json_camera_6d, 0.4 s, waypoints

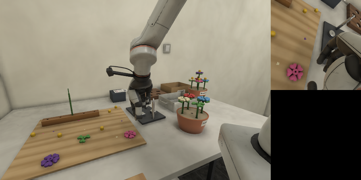R 4 123 557, 7 99 10, -14 -9 99, 31, tips 23 30 158, 23 103 159, 9 62 105, -14 57 94, -30 56 85. Base. Camera 365, -1 -96 -27
{"arm": {"position": [0.004, 0.123, 0.557], "rotation": [-0.988, 0.083, -0.129, -0.136, -0.088, 0.987], "gripper": 0.031, "thumb": [0.023, 0.030, 0.158], "index": [0.023, 0.103, 0.159], "middle": [0.009, 0.062, 0.105], "ring": [-0.014, 0.057, 0.094], "little": [-0.030, 0.056, 0.085]}, "base": [0.000, 0.000, 0.000]}

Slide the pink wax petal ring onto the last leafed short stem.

{"arm": {"position": [-0.025, 0.157, 0.558], "rotation": [-0.972, -0.051, 0.231, 0.237, -0.267, 0.934], "gripper": 0.031, "thumb": [0.023, 0.030, 0.158], "index": [0.023, 0.103, 0.159], "middle": [0.009, 0.062, 0.105], "ring": [-0.014, 0.057, 0.094], "little": [-0.031, 0.056, 0.084]}, "base": [0.000, 0.000, 0.000]}
